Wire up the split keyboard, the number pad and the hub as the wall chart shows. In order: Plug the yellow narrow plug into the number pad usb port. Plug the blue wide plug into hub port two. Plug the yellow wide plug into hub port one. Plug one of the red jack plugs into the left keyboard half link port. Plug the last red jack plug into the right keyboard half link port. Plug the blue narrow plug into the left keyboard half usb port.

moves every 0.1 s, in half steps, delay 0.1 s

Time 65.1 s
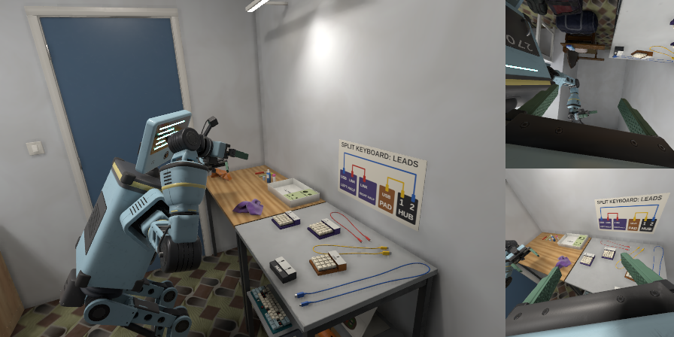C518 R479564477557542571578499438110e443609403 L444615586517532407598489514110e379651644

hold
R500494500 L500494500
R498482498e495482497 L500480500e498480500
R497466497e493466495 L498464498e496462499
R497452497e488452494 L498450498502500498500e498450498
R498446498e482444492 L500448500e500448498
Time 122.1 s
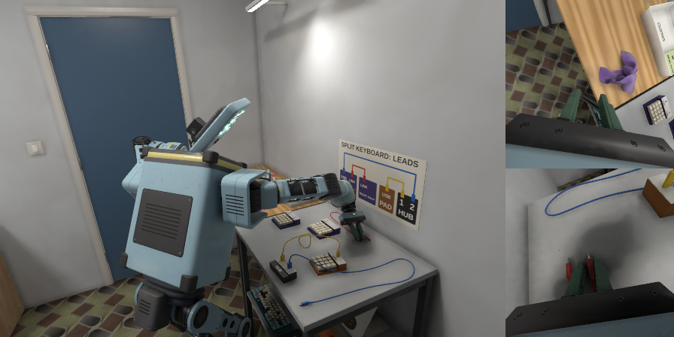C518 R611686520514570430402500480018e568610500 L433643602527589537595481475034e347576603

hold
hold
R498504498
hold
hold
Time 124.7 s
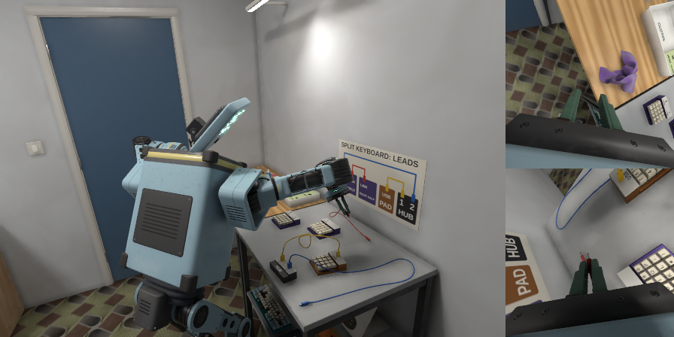C518 R594656534537582457413547514009e572588483 L433643602527589536595481476034e347576603

R417496567561532459500e497490507
R417502567563534464500
R417504569564534468500
R415504569567534474500
R410506572569532477500e489506550
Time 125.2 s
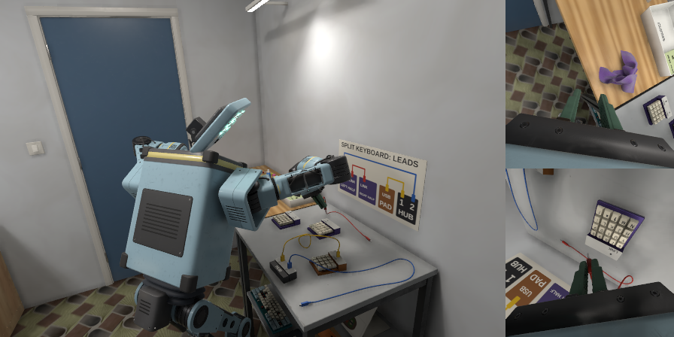C518 R571656552556582491442547566009e571588489 L433643602527589537595481476034e347576603

R406510573570530481500
R404516573567528488500
R409522568560522493500
R429536553546516495500e472534569
R453546535530510498500e475532552
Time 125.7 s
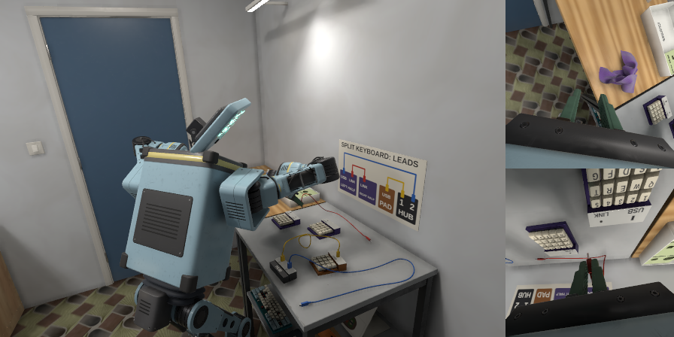C518 R547661569566573521464507593009e565595508 L433643602527589537595481475034e347576603

R476542518514504500500
R493532505
R500516500502500500500
hold
hold
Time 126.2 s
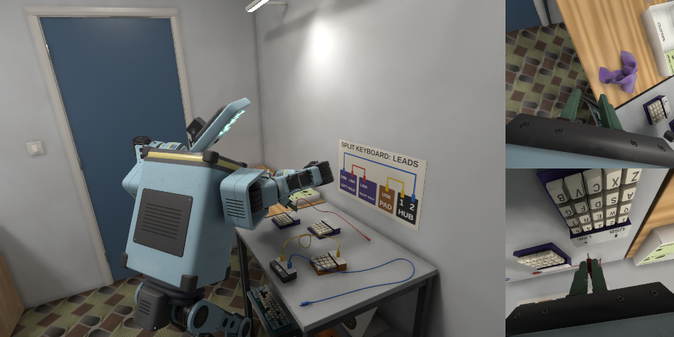C518 R544668572566571524466500594009e563600512 L433643602527589536595481475034e347576603

R498506498
R495514497500500502500
R495518497
R495518497500500502500
R496516499
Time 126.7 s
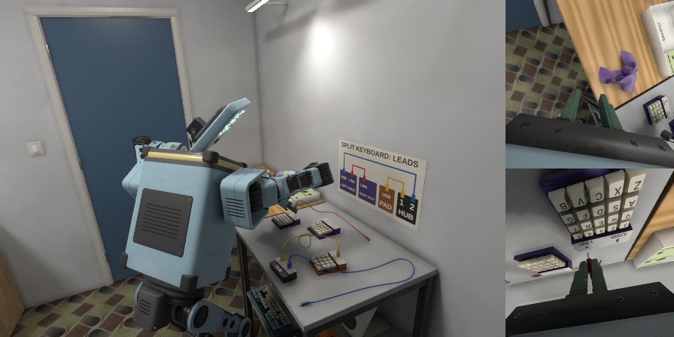C518 R543671571565572524466499594009e563602512 L433643602527589536595481475034e347576603

R498514500
R500512500
R502512500
R502510500
R500510498
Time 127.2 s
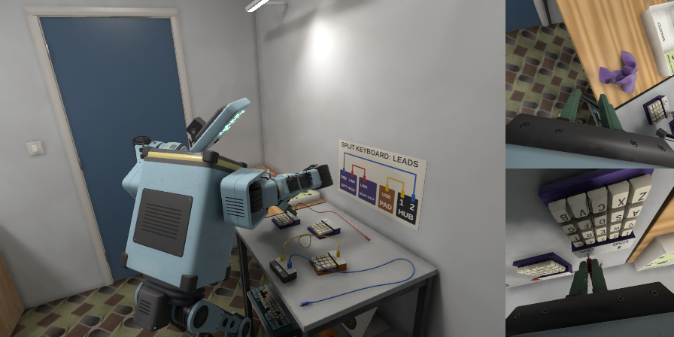C518 R543674571565571525466499594009e562603512 L433643602527589537595481476034e347576603

hold
R500508500
hold
hold
R500512498
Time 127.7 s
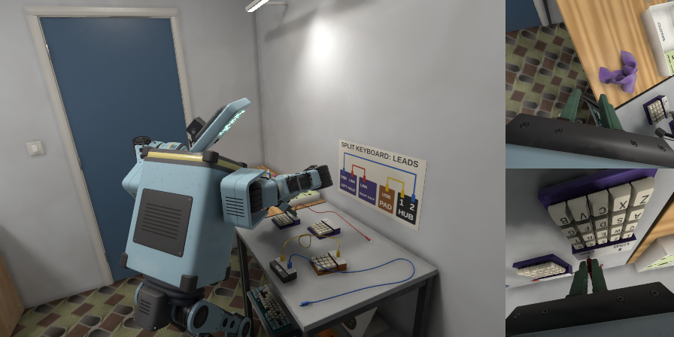C518 R543675571566571524466499594009e562604513 L433643602527589536595481475034e347576603

R500520498e497506505
R500524498e497506505
R500526498
R500522498
R500512498
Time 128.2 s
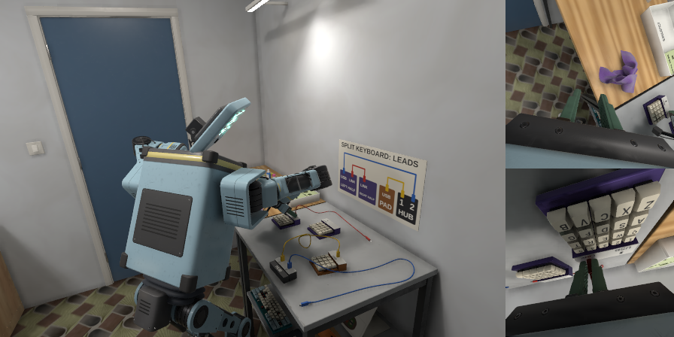C518 R543677571567570525466499594009e562605514 L433643602527589537595481475034e347576603

R500504498
R500494498
hold
hold
R500494500
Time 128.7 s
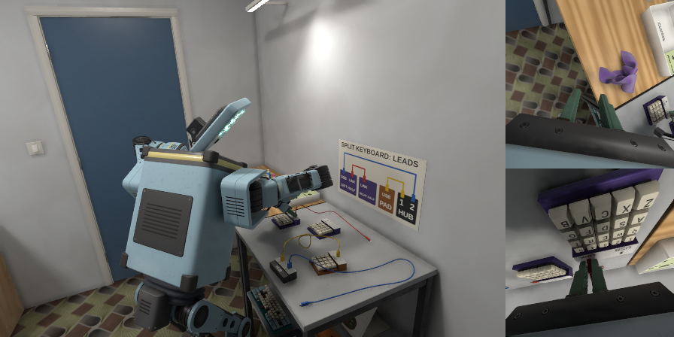C518 R543676571565572524466499594009e562604513 L433643602527589536595481475034e347576603

hold
hold
R500498500
hold
R500502500
R500504500502500500525
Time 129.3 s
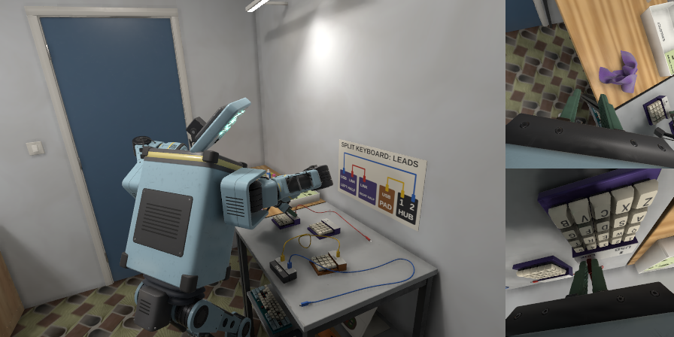C518 R543676571565572524466499594009e562604513 L433643602527589537595481475034e347576603

R500504500
hold
hold
R498500498
R489490496
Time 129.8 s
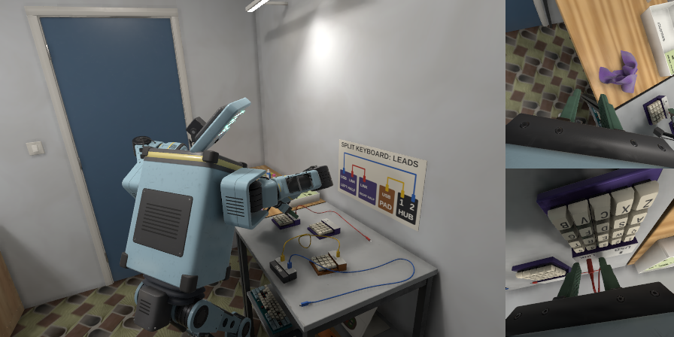C518 R543677571565572525466498594034e562605513 L433643602527589536595481476034e347576603

R481476493
R476458487498500500500e497476507
R479446481494498501500e500466500
R509440476486496500500e515456476
R546440469476492502500e526452447
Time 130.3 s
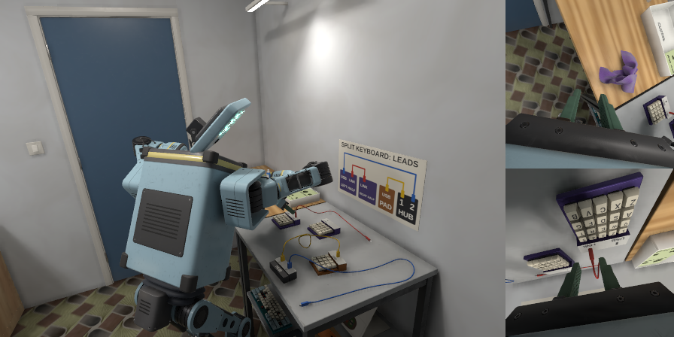C518 R540665567565573523464503593034e563598511 L433643602527589537595481475034e347576603

R579454458460484506500e536454420
R597468447449478510500e538462403
R606482442441472513500e531470408
R608494439436468518500e522482420
R604502438435466522500e517494437
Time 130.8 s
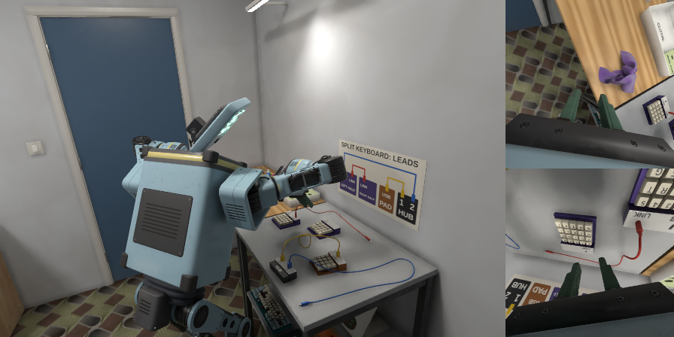C518 R562658555556583502446535577034e570589493 L433643602527589536595481476034e347576603

R605498442437464526500e509492452 Le502496500
R601504442438462532500e505500467
R599504443441462535500e503504481
R601506442445462539500e501506496
R603508442448462542500e500506512
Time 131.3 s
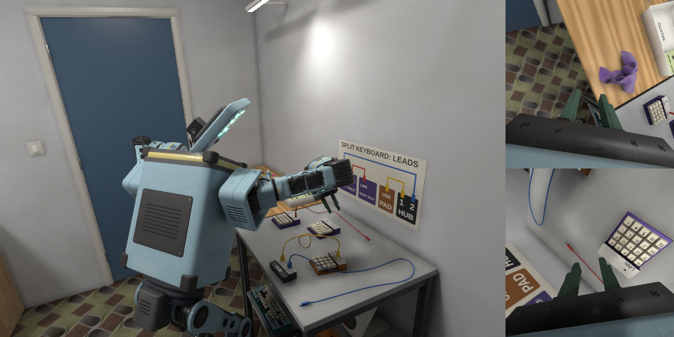C518 R590658539538588470416546528034e573589481 L433643602527589537595481475034e347576603

R601516442452462546500e497516523
R599520445458466545500e495524537
R588538450465472540500e494536554
R573552461473476534500e489548562
R548566472480482525500e485556559
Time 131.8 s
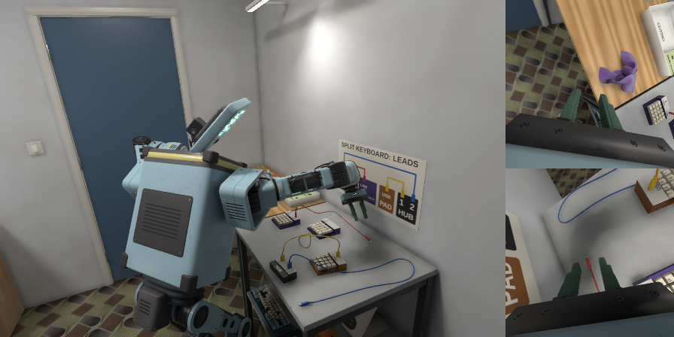C518 R617667524515581443401509486034e571597492 L433643602527589536595481476034e347576603

R526570486486488516500
R510562497493492509500
R502544502
R500522500
hold
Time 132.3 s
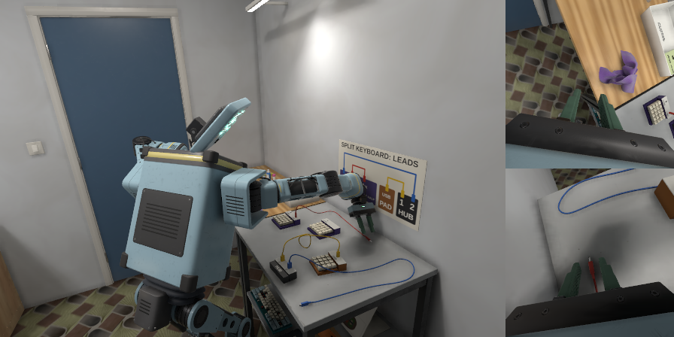C518 R621680522511579439402499480034e568608500 L433643602527589536595481476034e347576603

hold
R500500502
hold
R500500500500500500484
R500508500500498500500
R502518502
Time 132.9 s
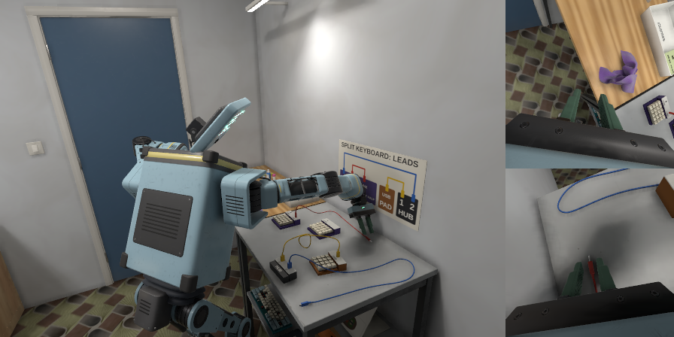C518 R621680522512579440402499480018e568608500 L433643602527589537595481475034e347576603

R502528502
R500532502
R500526500500498498500
R500516500
R500508500500500500500
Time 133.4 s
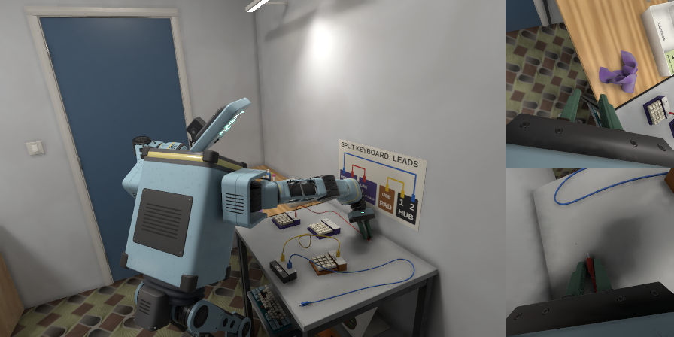C518 R621687522513578439402500479018e566612502 L433643602527589536595481475034e347576603

hold
hold
R500506500500500502482
hold
hold
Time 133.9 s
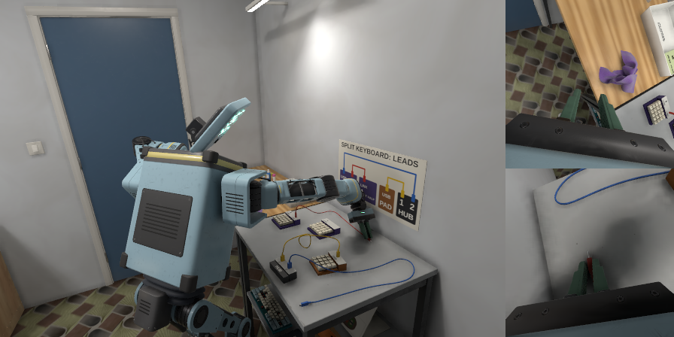C518 R621687522513578439402500479009e566613503 L433643602527589536595481476034e347576603

R496506499
hold
hold
R496492499
R496476499500500500500
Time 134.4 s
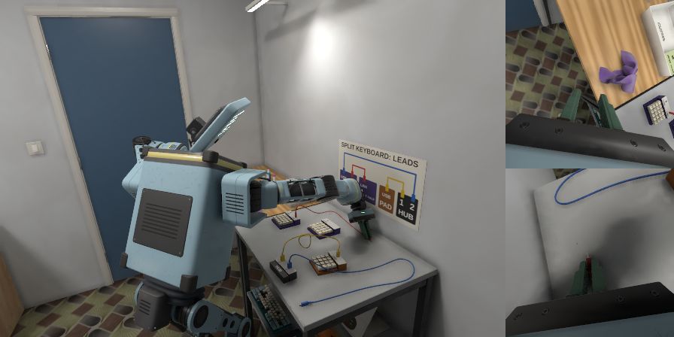C518 R621687522513579439402500479009e566613503 L433643602527589536595481475034e347576603

R500444500505502493500
R500420502510508486500e523430454
R495410509520516471500
R490414516530524457500
R480428525537528452500
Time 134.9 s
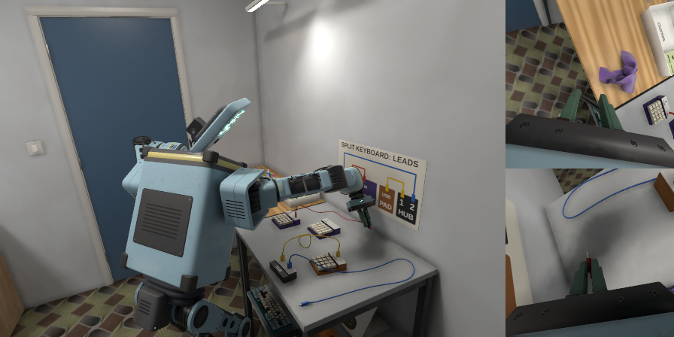C518 R620666524524583449403523491009e572595487 L433643602527589536595481475034e347576603

R467446535543530453500
R456464543548532454500e506476446
R453478548550532456500e500484458
R451488548553532460500e501494469
R450496546555532465500
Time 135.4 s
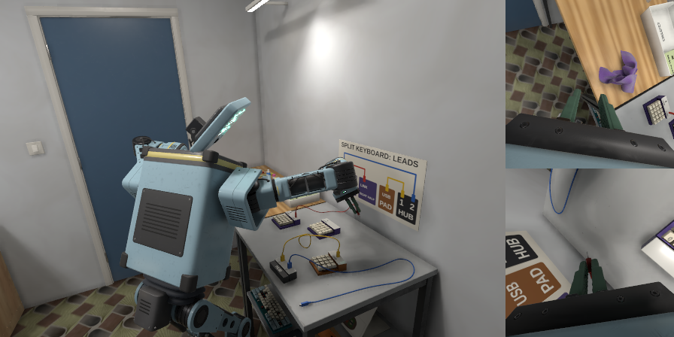C518 R610657534546585474420553530009e573589475 L433643602527589536595481476034e347576603

R451496548560532469500
R451502548563530472500
R447502550565530476500
R443506551565528478500e501514508
R441514553566524482500e501516518
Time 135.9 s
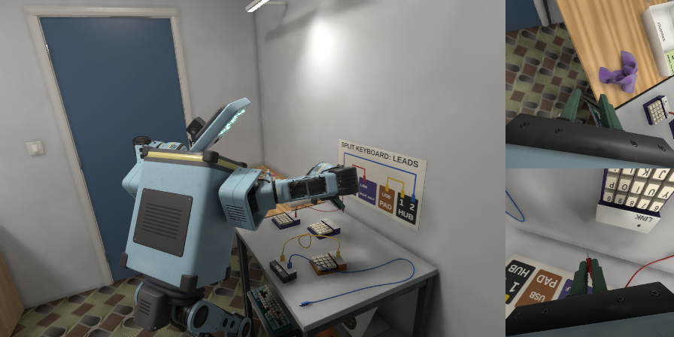C518 R595657548566575508451535580009e574593471 L433643602527589536595481476034e347576603

R441524553567522486500e500526528
R454538541553516492500e500532528
R468552527538510496500e500530526
R485548510522506499500
R496532503
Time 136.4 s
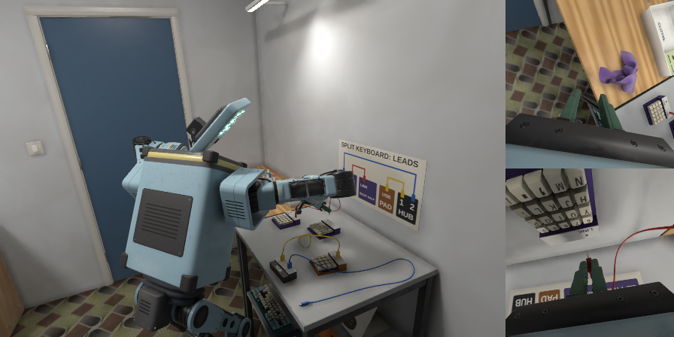C518 R584667558573562528464500593009e574600478 L433643602527589536595481476034e347576603

R500518500
hold
hold
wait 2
R496504499502500500500
R491510497502500502500
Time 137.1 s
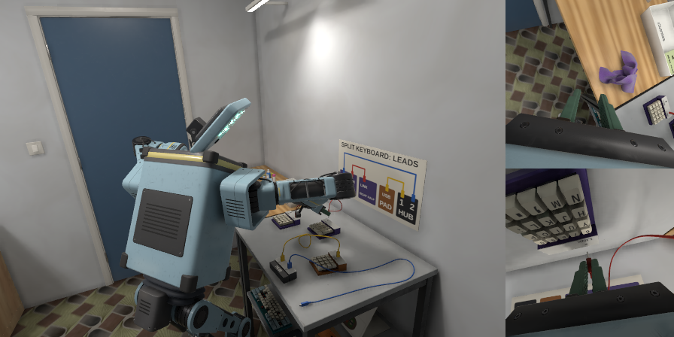C518 R584669558573562528465500593009e574601479 L433643602527589536595481475034e347576603

R491514497
R496514499
R500514500
R500514500
R500514500
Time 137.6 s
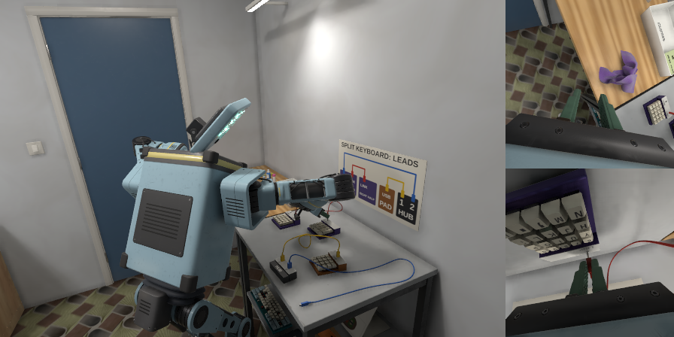C518 R582673557573562529464498593009e574603480 L433643602527589536595481475034e347576603

R500512498
hold
R500508500500500502500
hold
hold
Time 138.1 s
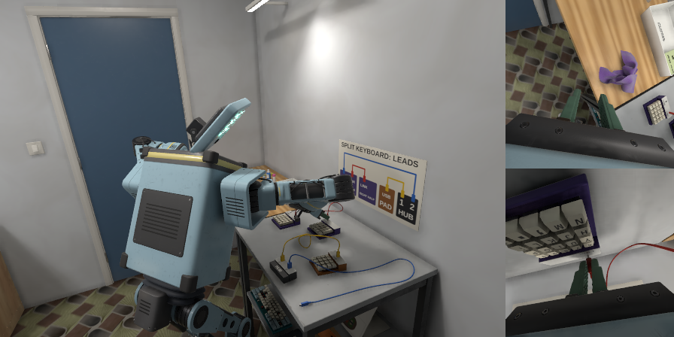C518 R582675557573562529465498594009e573604480 L433643602527589536595481475034e347576603

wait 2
R500512500
R500520500
R500524500
R500526500
hold
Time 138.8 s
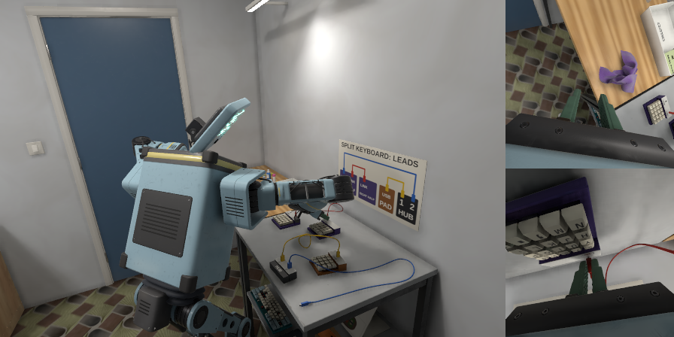C518 R582676557574561529465498594009e573606481 L433643602527589537595481475034e347576603

R500512498
R500504498e500492500
R500496498
R500494500
hold
